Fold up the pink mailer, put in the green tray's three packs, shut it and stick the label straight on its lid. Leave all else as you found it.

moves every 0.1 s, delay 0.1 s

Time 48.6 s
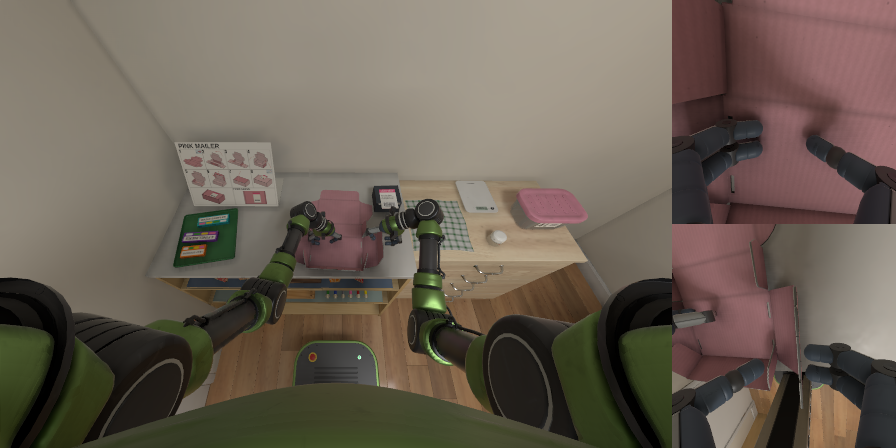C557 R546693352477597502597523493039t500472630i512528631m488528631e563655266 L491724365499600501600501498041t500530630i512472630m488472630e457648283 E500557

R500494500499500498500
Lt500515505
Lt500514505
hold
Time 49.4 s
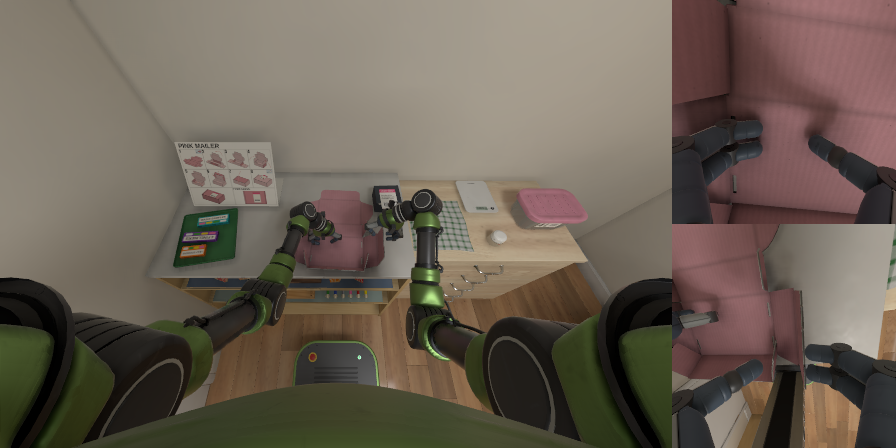C557 R545688353484599500598516493040t500471629i512528631m488528631e562654268 L491723365500600502600501497047t500536632i512472630m488472630e457649281 E500557

R490504528497501495500t500502500i500499500m500499500 L505487490509500501500t500510510i500484514m500483514
R489504527497500495500t500506498i500495499m500495499 L504491488508500501500t500498505
R489505528497500495500t500499501i500500501m500500501 L503494489508500501500t500492501i500496502m500496502
R489506529496500495500t500504499i500497499m500497499 L503495490508499501500i500498501
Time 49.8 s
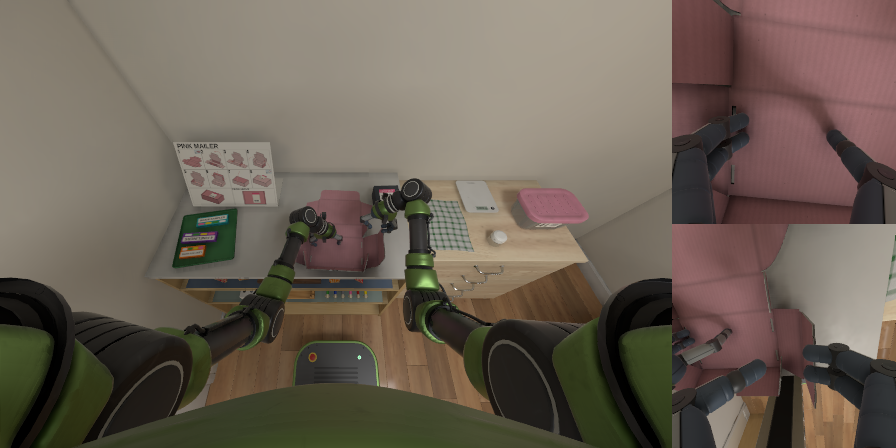C557 R542689362489599496599510492034t500475628i512526630m488526630e560651277 L492719362499599512600501498084t500555646i512454646m488454646e455653271 E500557

R490507529496501494500t500501502i500498501m500498501 L504496490508499501500
R490509529496501495500t500503499i500497499m500497499 L504495490508500501500
R492512527496500495500t500501501i500498500m500498500 L504496489508500501500t500499500
R492516524496500497500t500502500 L504495489508500501500
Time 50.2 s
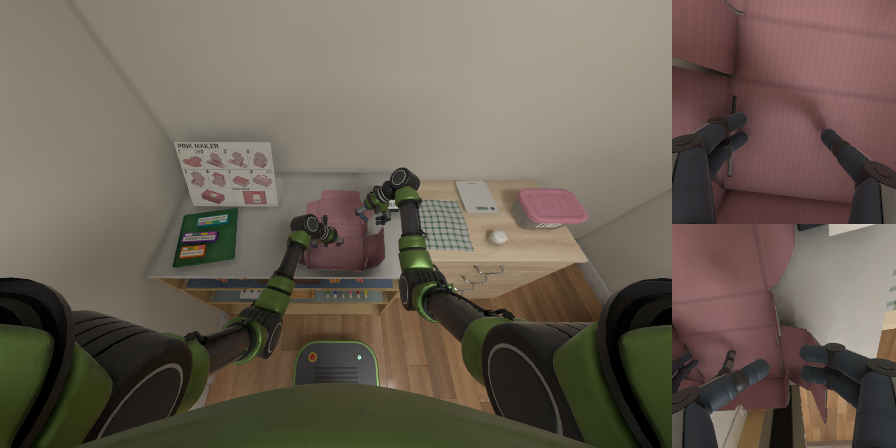C557 R539692372496600491600503491028t500477629i512523630m488523630e559645289 L494717359498598521600502498081t500550646i512452646m488452646e455655264 E500557

R494519520497500497500t500507497i500495498m500495498 L504499491506500501500
R496522515497500499500t500501500i500499500m500499500 L502507494504500501500
R497524512497500499500t500505498i500496499m500496499 L501514497
R498525510497500500500t500498502i500499501m500499501 L500518498
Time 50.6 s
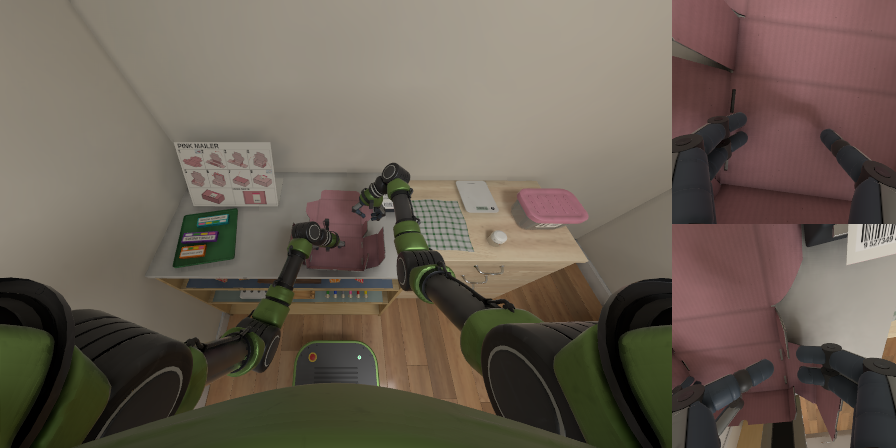C557 R537698380499599486600500491021t500482627i512520629m488520629e557638299 L495717356497596529600504499080t500549646i512452646m488452646e454656258 E500557

R499521507497500500500t500502500 L500515499
Rt500497502
R500505501i500500501m500500501 L499511499
Lm500501501
